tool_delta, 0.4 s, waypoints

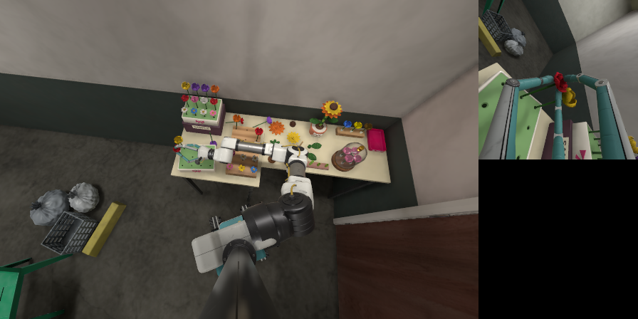R -351 999 447, -94 23 24, 10 -51 85, 27, tips 0 -19 199, 17 11 200, -17 10 199. Base. Camera 1177, 0 93 36, 100 0 0

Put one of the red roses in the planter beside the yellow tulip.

R487492503499500499485t500505499i492495498m506497498 B500500500
